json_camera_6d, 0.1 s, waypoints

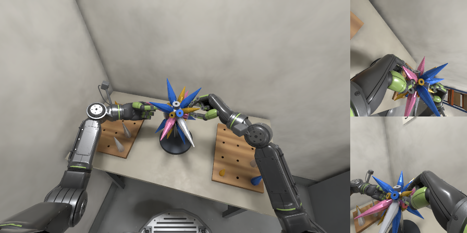R 61 -26 558, -82 13 55, -9 -99 11, 6, tips 16 31 124, 16 58 124, 7 45 62, -10 43 56, -22 42 51. L -67 -35 621, 97 4 -25, -25 17 -95, 8, tips 17 -32 123, 18 -66 125, 7 -45 63, -10 -43 56, -21 -41 51. Base. Head 0 52. Camera 1417, 0 -61 -79
{"right": {"position": [0.061, -0.026, 0.558], "rotation": [-0.563, -0.039, -0.826, -0.088, -0.990, 0.107], "gripper": 0.006, "thumb": [0.016, 0.031, 0.124], "index": [0.016, 0.058, 0.124], "middle": [0.007, 0.045, 0.062], "ring": [-0.010, 0.043, 0.056], "little": [-0.022, 0.042, 0.051]}, "left": {"position": [-0.067, -0.035, 0.621], "rotation": [-0.002, -0.985, -0.174, -0.252, 0.169, -0.953], "gripper": 0.008, "thumb": [0.017, -0.032, 0.123], "index": [0.018, -0.066, 0.125], "middle": [0.007, -0.045, 0.063], "ring": [-0.010, -0.043, 0.056], "little": [-0.021, -0.041, 0.051]}, "base": [0.000, 0.000, 0.000], "head": [0.000, 0.907]}

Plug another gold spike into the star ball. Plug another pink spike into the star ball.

{"right": {"position": [0.065, -0.035, 0.565], "rotation": [-0.486, 0.022, -0.874, -0.212, -0.973, 0.094], "gripper": 0.000, "thumb": [0.018, 0.060, 0.112], "index": [0.021, 0.032, 0.112], "middle": [0.007, 0.045, 0.062], "ring": [-0.010, 0.043, 0.056], "little": [-0.021, 0.041, 0.051]}, "left": {"position": [-0.070, -0.026, 0.613], "rotation": [-0.100, -0.979, -0.178, -0.143, 0.191, -0.971], "gripper": 0.000, "thumb": [0.019, -0.059, 0.112], "index": [0.020, -0.037, 0.113], "middle": [0.007, -0.045, 0.063], "ring": [-0.010, -0.042, 0.056], "little": [-0.021, -0.041, 0.052]}, "base": [0.000, 0.001, 0.001], "head": [0.000, 0.909]}
